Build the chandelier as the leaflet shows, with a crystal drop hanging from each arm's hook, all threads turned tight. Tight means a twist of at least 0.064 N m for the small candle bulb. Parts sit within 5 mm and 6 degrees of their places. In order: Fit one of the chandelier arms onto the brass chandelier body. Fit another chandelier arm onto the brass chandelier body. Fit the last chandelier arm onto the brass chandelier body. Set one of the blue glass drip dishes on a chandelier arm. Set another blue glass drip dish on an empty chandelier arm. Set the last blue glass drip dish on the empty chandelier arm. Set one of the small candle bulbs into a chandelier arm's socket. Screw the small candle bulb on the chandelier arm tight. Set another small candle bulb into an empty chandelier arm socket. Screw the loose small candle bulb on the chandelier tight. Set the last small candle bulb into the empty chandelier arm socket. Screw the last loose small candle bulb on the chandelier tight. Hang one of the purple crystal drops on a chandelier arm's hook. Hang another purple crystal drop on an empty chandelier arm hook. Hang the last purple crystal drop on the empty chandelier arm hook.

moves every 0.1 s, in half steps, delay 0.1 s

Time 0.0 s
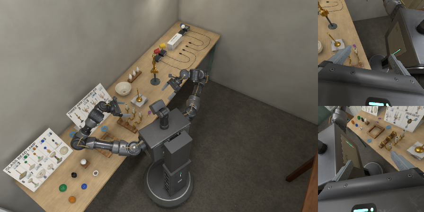C553 R504829524433562459458514590110e584835582 L432824487569562538544506410110e354827423

hold
R500498500 L500498500
R500490500e500490500 L500490500e500490500
R500480500e500480500 L500480500e500480500
R500468498e500468500 L500468500e500468500
R500460498e500462500 L500460498e500462500
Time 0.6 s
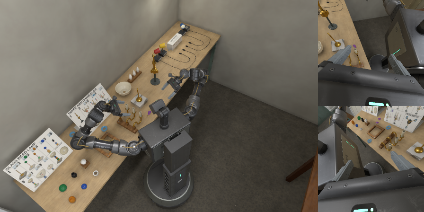C553 R504827524433562459458514590110e584831582 L432821487569562538544506410110e354823423

R500452500e498454500 L500452498e502454502
R500448500e496450499 L500446500e502450502
R500452500e498452500 L500452500e502452502
R500452500e500454500 L500454500e500454500
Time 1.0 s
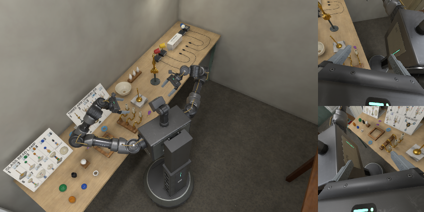C553 R504817524433562459458514590110e583821582 L431811487569562538544506410110e355814423

R500454500e500454500 L500454500e500454500
R500454500e500456500 L500454500e500454500
R500458500e500458500 L502458498e500456500
R500456500e500458500 L502458500e500456500
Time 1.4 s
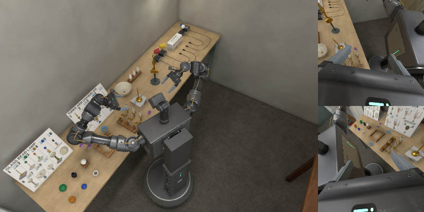C553 R504809524433562459458514590110e583814582 L431803487569562538544506410110e355807423

R502458500e502458500 L500456500e500458500
R502458500e502458500 L500458500e500458500
R500456500e500456500 L500456500e500456500
R500456498e500456500 L500456500e500456498
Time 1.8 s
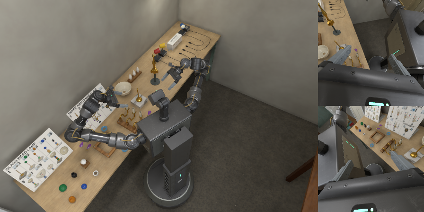C553 R504800524433562459458514590110e583806582 L432795487569562538544506410110e355798423

R500458498e500458500 L500458500e500458500
R500458500e500458500 L500458498e500458500
R500456500e500456500 L500456500e500456500
R500458500e500456500 L500456500e500456500
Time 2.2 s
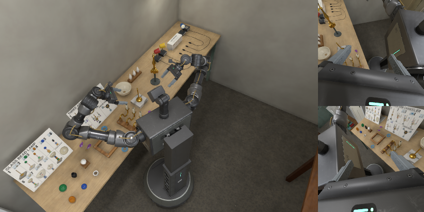C553 R504791524433562459458514590110e583797582 L432786487569562538544506410110e355789423

R500456500e500456500 L500456500e500456500
R500456500e500456500 L500456498e500458500
R500458500e500458500 L500458500e500458500
R500458500e500458500 L500458500e500458500
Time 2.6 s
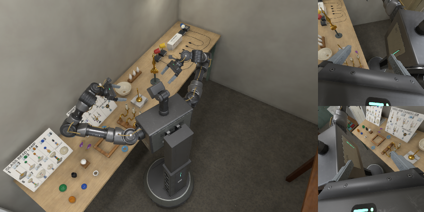C553 R504781524433562459458514590110e583786582 L432776487569562538544506410110e355778423

R500458500e500458500 L500458500e500458500
R500458500e500458500 L500458500e500458500
R500460500e502460500 L500460500e498460498
R500466500e504464501 L500468500e498464498
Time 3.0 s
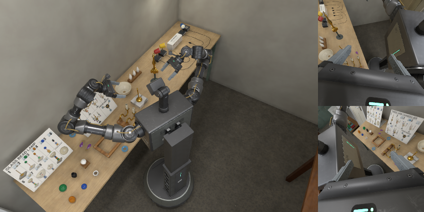C553 R504774524433562459458514590110e583780582 L432769487569562538544506410110e355772423

R500476500e504474501 L500476500e496472497
R500488498e502486500
L500496500
hold
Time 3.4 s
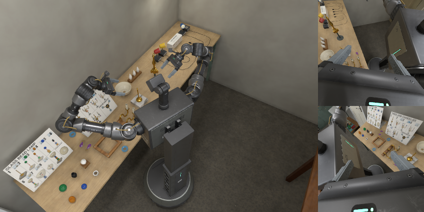C553 R504769524433562459458514590110e584774582 L432764487569562538544506410110e354766423

hold
hold
hold
R498498500
R492498499500498502500
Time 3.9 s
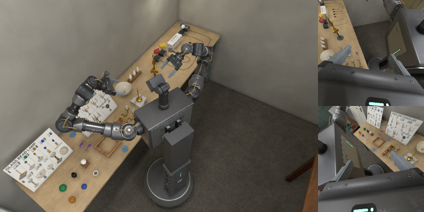C553 R504769524433562459458514590110e584774582 L432764487569562538544506410110e354766423

R480496499501496506500
R464496499500492512500e483508508
R446494497500490516500e476510511
R432494495497488520500e466516513
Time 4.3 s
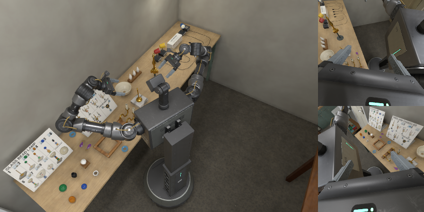C553 R497768523430557456453511588110e580775583 L432764487569562538544506410110e354766423

R420494491496488526500e456520514
R411492490496488532500e447532519
R401492488493490535500e439534516
R393492487491492537500e437540518
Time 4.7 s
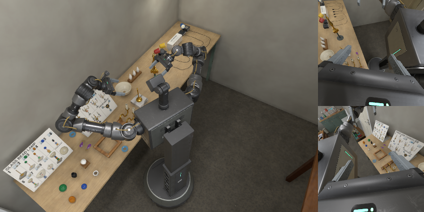C553 R482767522426544449445504584110e573779586 L432764487569562538544506410110e354766423

R387494488489496539500e429546515
R380498490484502540500e426554512
R378506491482508540500e422564510
R379514498481516538500e419574503 Le500500500
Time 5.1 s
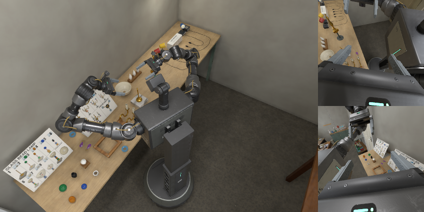C553 R459767520418519445444496583110e558787589 L432764487569562538544506410110e354766423

R382526504479524533500e420578497
R387542511478530527500e421588489
R393560518477538519500e424590483
R403580519479542509500e425590474
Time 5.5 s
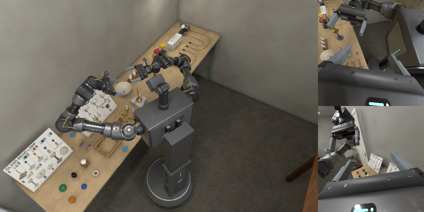C553 R433775521408492462462499592110e538807588 L432764487569562538544506410110e354766423

R415600519482546498500e428592468
R427620516484546488500e431592460
R444636511487546480500e439590455
R462648501490544470500e442584450
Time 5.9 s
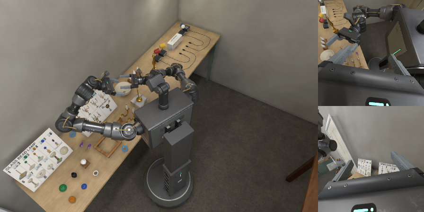C553 R419794525401494489488510599110e527820583 L431764487569562538544506410110e354766423

R479656491493540463500e447580444
R495656481496534459500e451574443
R510654471498530455500e459568442
R523642465500524456500e463560444
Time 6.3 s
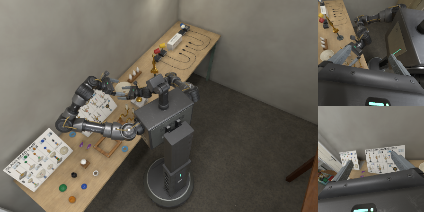C553 R415824522403519515517514598110e517836573 L432764487569562538544506410110e354766423

R531630462500518456500e469552447
R535612462501514460500e475546450
R540600459499508462500e480544453
R537574465500506468500e483532461
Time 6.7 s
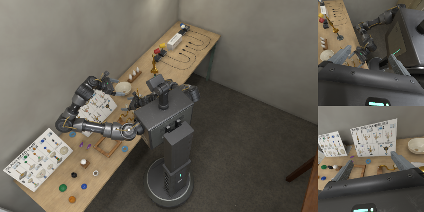C553 R421849515415546526532506595110e511847562 L431764487569562538544506410110e354766423

R532558470500504474500e488528468
R523540479500502482500e493518477
R514524488502502488500
R506510497
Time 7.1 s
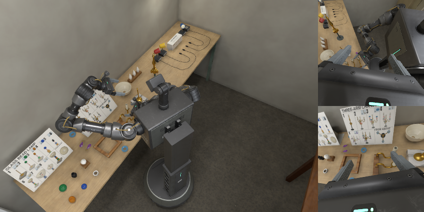C553 R427860509424559527534501594110e508852556 L432764487569562538544506410110e354766423

hold
hold
hold
B500500495
B500500482
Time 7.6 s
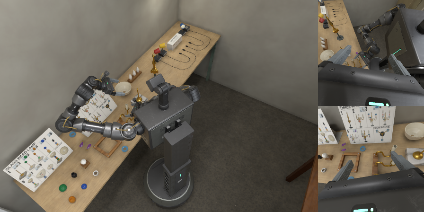C553 R427861509425560528535500594110e508852556 L432764487569562538544506410110e354766423

B500500463
R503500505 B500500448
B500500440
L507500507 B500500439
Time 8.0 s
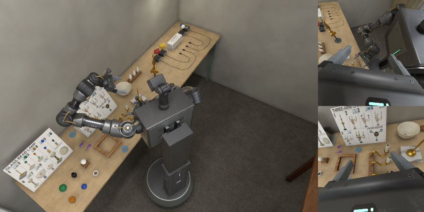C553 R435861518429560537546500589110e524852555 L437764495573562530533506406110e353766444

B500500445
B500500459
L495498493 B500500479
hold
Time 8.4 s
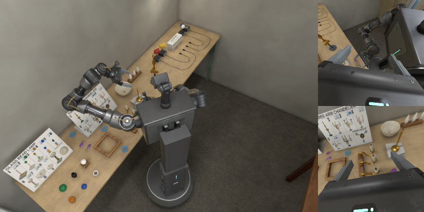C553 R447861528434560546557500582110e536852552 L446764506576562519520506402110e354766463

R495500495
hold
hold
hold
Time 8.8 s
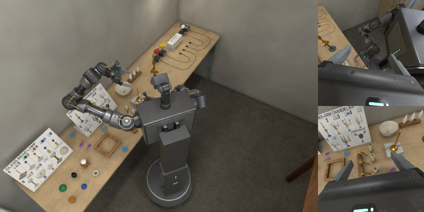C553 R447861528435560547558500581110e537852552 L445764505576562519519506402110e354766464

hold
hold
hold
L498500498
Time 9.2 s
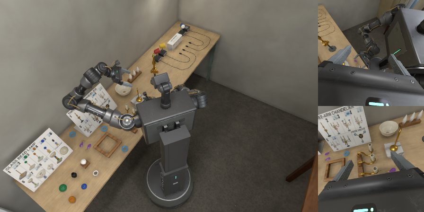C553 R447861528435560547558500581110e537852552 L446764506576562518519506402110e354766464

hold
R502500500500500500460
R501514506498502498460
R500534512497508494460
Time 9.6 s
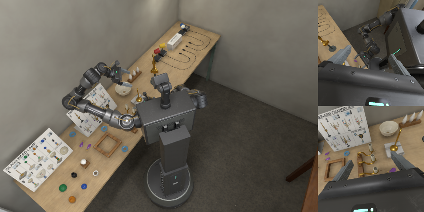C553 R447861528435560547558500581106e537852552 L446764505576562519519506402110e354766464

R506556513489512490460
R517570506479514491469
R519584493475516491500
R513596480482520487500
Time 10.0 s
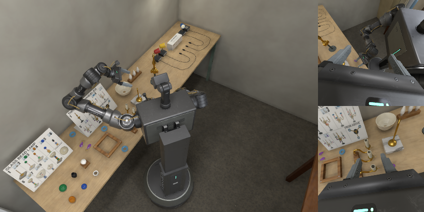C553 R448871530441567546564503577049e540859547 L445764505576562518519506402110e354766464

R502586474488520486500e479514475
R495564477491516489500e477510477
R492534485493510493500e485512480
R497516492e494510487
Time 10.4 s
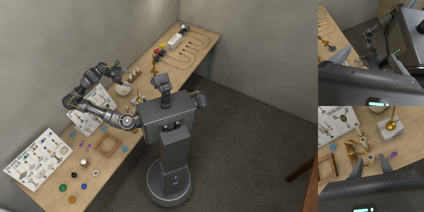C553 R449887526453576545573505568046e539865540 L446764505576562518519506402110e354766464

Re499504496
hold
hold
R500500500
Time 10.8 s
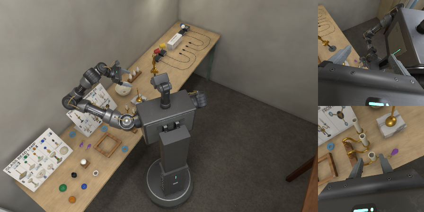C553 R449889525455577545575505566046e538866538 L446764505576562519519506402110e354766464

hold
R498504502
R495516505
R490530511498500500500
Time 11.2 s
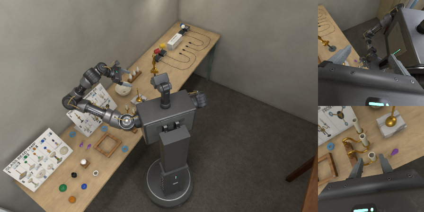C553 R449890525455577545575505566046e538866538 L445764505576562518519506402110e354766464

R486542516
R484546516
R483548518
R484548516
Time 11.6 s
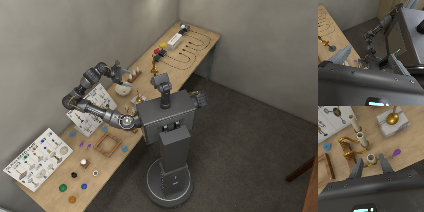C553 R446898528455578544575505566046e540870533 L446764505576562518519506402110e354766464

R486542514
R488530511
R493516507
hold
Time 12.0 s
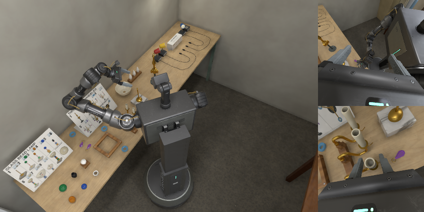C553 R443906531455578544575505566046e541872530 L446764505576562518519506402110e354766464

hold
R502500498498500500460
R502500500498500500460
R502500500500500500460
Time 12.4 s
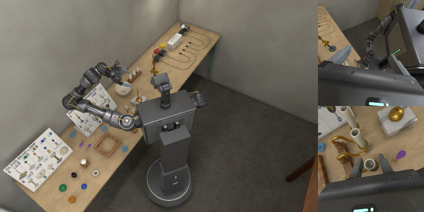C553 R443906531455578544575506566044e541873529 L446764505576562518519506402110e354766464

R500498500502500500471
hold
R500500500
hold
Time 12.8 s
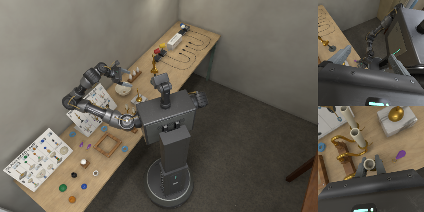C553 R443906531455578544575506566023e541873529 L446764505576562518519506402110e354766464

hold
R500480500
R502460502
R504452519505496505500
R511462536511492510500
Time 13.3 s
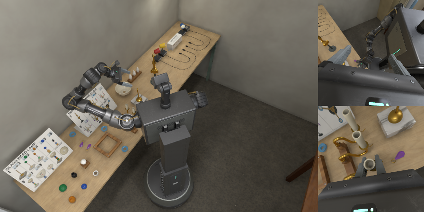C553 R443903531455578544575505566023e540872530 L446764505576562518519506402110e354766464

R519478565518488513500e550478551
R527490582524484515500e567472558
R536488590524482517500e585472556
R546472589522482517500
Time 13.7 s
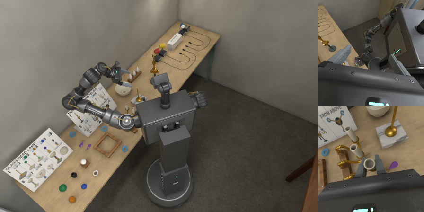C553 R447897544444567549568502574023e553866542 L446764505576562519519506402110e354766464

R552452578514484514500
R558436566509488509500
R561428559505490507500
R561426557503490506500e579458531
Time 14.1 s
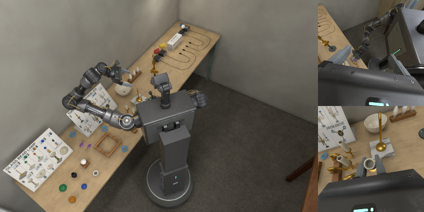C553 R456889558434557549560501580023e568863546 L446764506576562518519506402110e354766464

R563430559503490505500e572436546
R567438558502490498500
R575450559499490490500
R585462560496492481500
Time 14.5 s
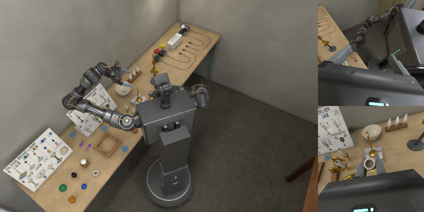C553 R469875569430554546554500584023e583852554 L446764505576562519519506402110e354766464

R588476563491496477500
R588482567487500474500
R583488570483504477500
R574492567482508481500
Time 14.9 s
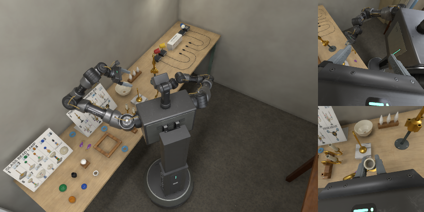C553 R489869583438568539551497586023e595829564 L446764505576562519519506402110e354766464

R557496552484508486500
R541496538489506490500
R520496519495504495500
R507496507
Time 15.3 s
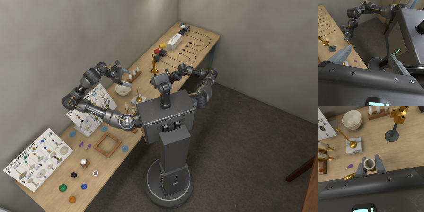C553 R500868593446576535555500584023e598822565 L446764506576562518519506402110e354766464

hold
hold
hold
B504500498
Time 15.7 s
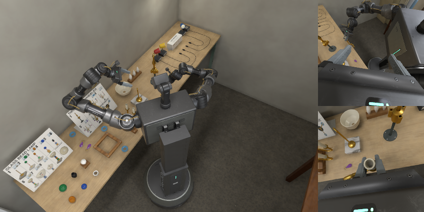C553 R500868593446577535555500583023e598822566 L446764505576562518519506402110e354766464

B515500493
B530500486
B543499480
B553499475
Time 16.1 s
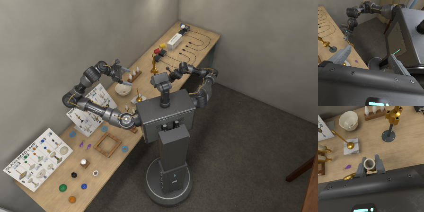C553 R501867597447576537557500582023e598822570 L445763510576562518517507402110e353766472

R500508514 B557499474
B556499475
B548499477
B537499483
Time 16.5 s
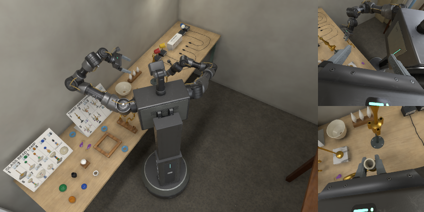C553 R505869623450577540563501578023e601822585 L442764541578562511510505401110e348766506

R502494488 B522500490
R499494490 B508500500
B500500513
B499500529
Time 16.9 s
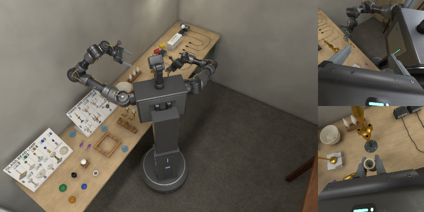C553 R508869633451577541565501576023e602822592 L443764553578562508506505400110e347766522

R497496495 B500500546
B500500557
R491502505 B500500566
L496500501 B500500568
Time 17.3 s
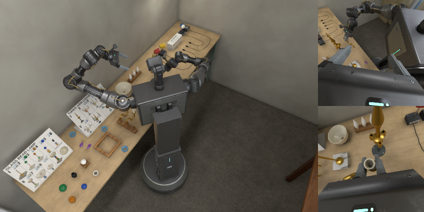C553 R486868632445577534553501585023e581822608 L433764543576562520521506402110e342766495

R499498496500498500500 L499498494 B500500567
B500500560
R504498499500500500500 B500500550
R506500503 B500500536
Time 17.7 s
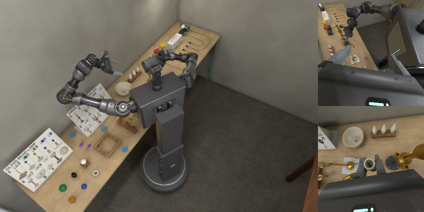C553 R459868627440577523537500593023e561822619 L423764530571562533538506408110e342766472

L503502506 B500500520
hold
R506500503 L505500505
hold
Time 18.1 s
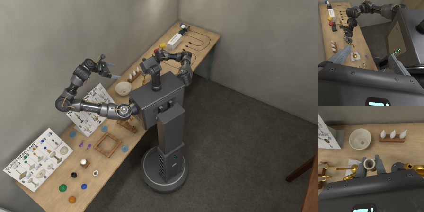C553 R449868624439577519531500595023e551822623 L420764525569562538544506410110e343766461

hold
hold
hold
hold
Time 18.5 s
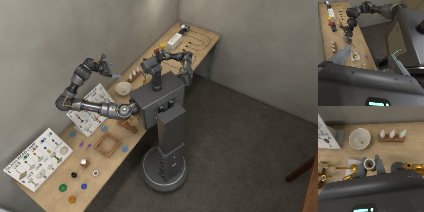C553 R450868625439577519531500595023e552822623 L421764526569562538544506410110e343766462

hold
hold
hold
hold
